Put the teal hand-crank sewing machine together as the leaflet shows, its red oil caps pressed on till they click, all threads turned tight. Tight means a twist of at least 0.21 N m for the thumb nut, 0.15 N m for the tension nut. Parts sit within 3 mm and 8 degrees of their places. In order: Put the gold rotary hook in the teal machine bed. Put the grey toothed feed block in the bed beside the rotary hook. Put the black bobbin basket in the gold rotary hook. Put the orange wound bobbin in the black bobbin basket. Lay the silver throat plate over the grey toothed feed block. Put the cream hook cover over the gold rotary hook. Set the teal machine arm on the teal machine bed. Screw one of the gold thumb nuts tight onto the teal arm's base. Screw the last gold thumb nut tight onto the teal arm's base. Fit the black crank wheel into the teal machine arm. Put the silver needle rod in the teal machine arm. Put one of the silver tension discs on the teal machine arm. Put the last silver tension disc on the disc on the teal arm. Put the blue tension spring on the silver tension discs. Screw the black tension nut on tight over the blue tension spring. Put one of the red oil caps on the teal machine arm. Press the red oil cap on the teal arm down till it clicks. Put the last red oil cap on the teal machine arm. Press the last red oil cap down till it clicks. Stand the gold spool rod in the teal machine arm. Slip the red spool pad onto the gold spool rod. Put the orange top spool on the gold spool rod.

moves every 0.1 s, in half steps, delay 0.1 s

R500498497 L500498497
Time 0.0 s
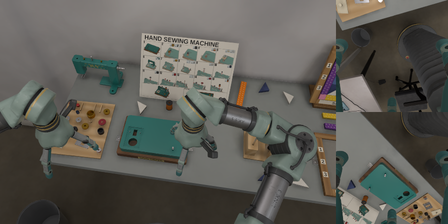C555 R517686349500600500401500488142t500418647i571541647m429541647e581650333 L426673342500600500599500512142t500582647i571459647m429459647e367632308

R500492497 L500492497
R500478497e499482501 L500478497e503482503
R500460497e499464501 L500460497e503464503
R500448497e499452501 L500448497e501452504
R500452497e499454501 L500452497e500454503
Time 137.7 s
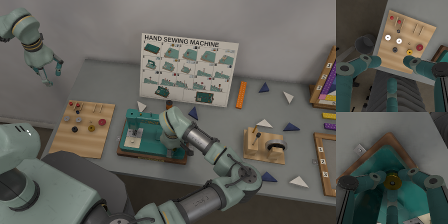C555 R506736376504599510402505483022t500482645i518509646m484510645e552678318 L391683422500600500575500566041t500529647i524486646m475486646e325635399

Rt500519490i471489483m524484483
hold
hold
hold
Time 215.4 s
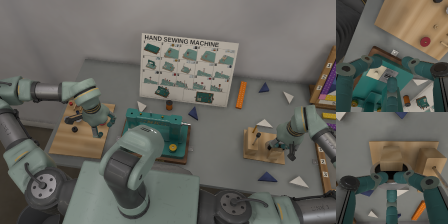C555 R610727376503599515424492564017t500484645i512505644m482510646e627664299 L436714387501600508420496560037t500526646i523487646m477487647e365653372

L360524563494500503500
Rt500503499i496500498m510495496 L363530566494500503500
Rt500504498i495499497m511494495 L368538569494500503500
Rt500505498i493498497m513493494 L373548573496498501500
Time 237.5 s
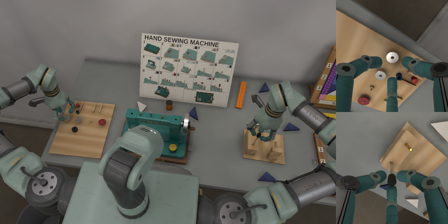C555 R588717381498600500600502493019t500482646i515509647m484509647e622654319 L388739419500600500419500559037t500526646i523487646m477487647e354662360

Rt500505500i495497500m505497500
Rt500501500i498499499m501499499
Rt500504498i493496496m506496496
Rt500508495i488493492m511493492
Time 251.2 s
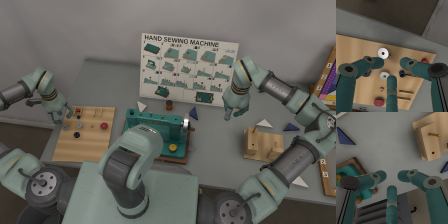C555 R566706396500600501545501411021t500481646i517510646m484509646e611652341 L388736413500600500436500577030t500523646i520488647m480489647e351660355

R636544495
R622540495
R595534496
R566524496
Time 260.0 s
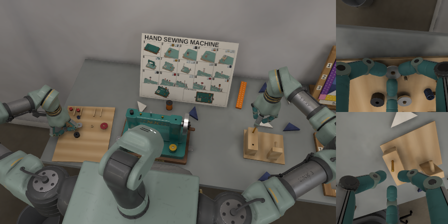C555 R590716395500600500544500410021t500481646i517510646m484509646e618656330 L388753406500600500456500590020t500519632i515491631m485491632e350666353

L506472497
L511458497
L530438496501494501500
L548422492500488500500
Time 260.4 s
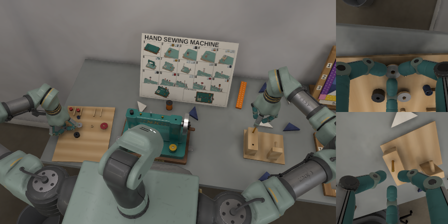C555 R590716395500600500544500410021t500481646i517510646m484509646e618656330 L389750406500600500456500590020t500519632i515491631m485491632e350665353

L574406492500482500500e514466528
L592400488500478500500
L608398486500476500500
L615400485500476500500
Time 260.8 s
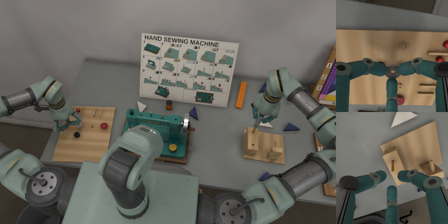C555 R590715395500600501544500410021t500481646i517510646m484509646e618656330 L398738405500600500450500586020t500519632i515491631m485491632e351661355

L619404483500476500500
L622410483500474500500
L624412483500474500500
L627416483499474499500
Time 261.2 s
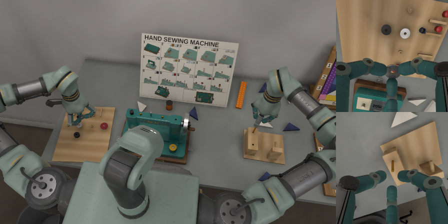C555 R590716395500600500544500410021t500481646i517510646m484509646e618656330 L416723403500600501439499579020t500519632i515491631m485491632e358655364

L629418482499474499500
L630422481499474499500
L632424482500474500500e604460577
L633428481500476500500e614456572
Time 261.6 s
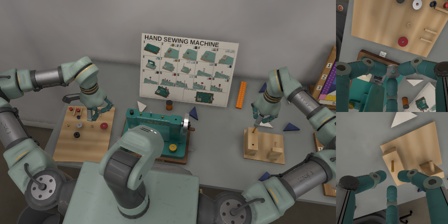C555 R590716395500600500544500410021t500481646i517510646m484509646e618656330 L436710401500600500428500569020t500519632i515491631m485491632e370650376

L634432482500476500500
L636436481500476500500
L639442481500474500500
L637448482501474499500
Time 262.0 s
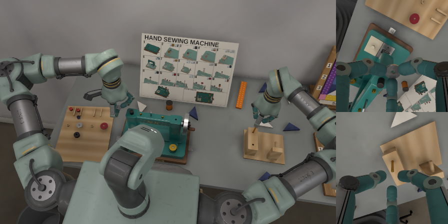C555 R590716395500600500544500410021t500481646i517510646m484509646e618656330 L457699398499600500419499559019t500519632i515491631m485491632e388643387

L629462482500478497500
L612476485500482497500
L582492486
L552504490
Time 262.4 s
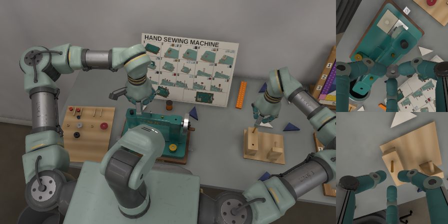C555 R591716395500600500544500410021t500481646i517510646m484509646e618656330 L478693396499600500413499548019t500519632i515491631m485491632e408639393

L527508493500496500500
hold
hold
hold
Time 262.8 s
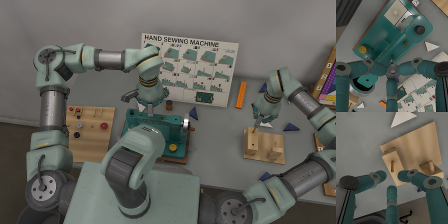C555 R591716395500600500544501410021t500481646i517510646m484509646e618656330 L485694394499600500411499546019t500519632i515491631m485491632e415640395

hold
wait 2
L494498500
L493498499
hold
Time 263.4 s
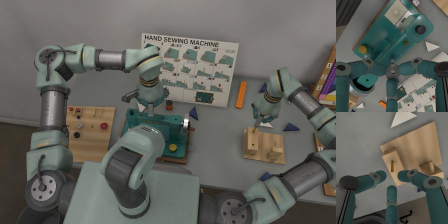C555 R591716395500600500544501410021t500481646i517510646m484509646e618656330 L485694395499600500411499545019t500519632i515491631m485491632e416640395

hold
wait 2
L500504497
L501510496
L500520494
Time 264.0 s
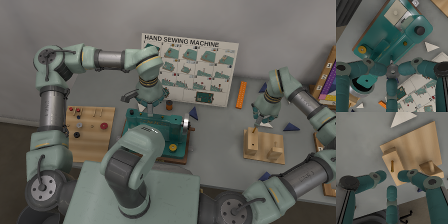C555 R591716395500600500544501410021t500481646i517510646m484509646e618656330 L485694395499600500411499545019t500519632i515491631m485491632e415640395

L500524494
L499524496
L497518497
L497512497
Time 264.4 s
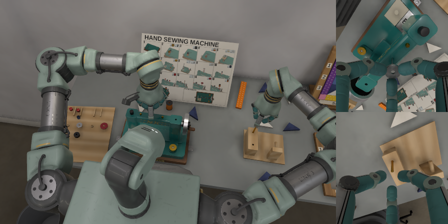C555 R591716395500600500544501410021t500481646i517510646m484509646e618656330 L485698394499600500411499545019t500519632i515491631m485491632e415643395

L497510497
hold
hold
hold
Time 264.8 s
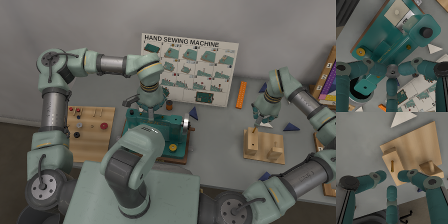C555 R591716395500600500544501410021t500481646i517510646m484509646e618656330 L485700394499600500411499545019t500519632i515491631m485491632e415644396

hold
L497506497
L497516497
L497528497
L499536499
